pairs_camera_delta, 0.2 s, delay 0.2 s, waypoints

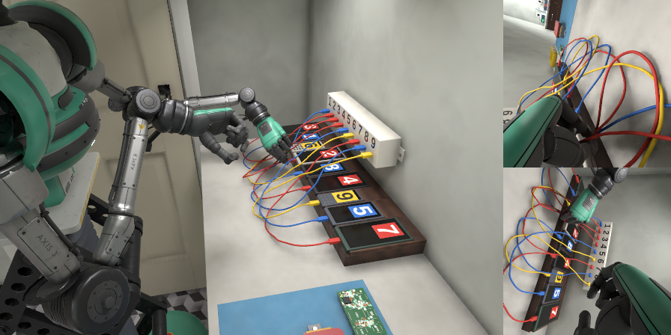R -16 -25 702, 75 67 2, 43 -50 75, 9, tips 18 30 106, 18 64 108, 6 43 74, -10 40 66, -21 39 60. L 104 -24 1025, 62 64 45, -8 -52 85, 0, tips 15 -38 124, 17 -53 126, 6 -43 64, -10 -42 57, -21 -40 52. Base. Camera 1418, -6 -85 -52

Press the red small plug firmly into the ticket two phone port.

R: position x=+0 y=+0 z=+0 rotation rx=+0.0 ry=+0.0 rz=-0.3 grip=+1 index index_x=+0 index_y=+0 index_z=+0 middle middle_x=+0 middle_y=+0 middle_z=+0 ring ring_x=+0 ring_y=+0 ring_z=+0 little little_x=+0 little_y=+0 little_z=+0 | L: position x=+6 y=-2 z=+2 rotation rx=-0.6 ry=+0.0 rz=+0.1 thumb thumb_x=+2 thumb_y=-20 thumb_z=-8 index index_x=+4 index_y=+21 index_z=-10 middle middle_x=+0 middle_y=-1 middle_z=-1 ring ring_x=+0 ring_y=+0 ring_z=-1 little little_x=+0 little_y=+0 little_z=+0 | base forward=+0 left=+0 turn_left=+0.0
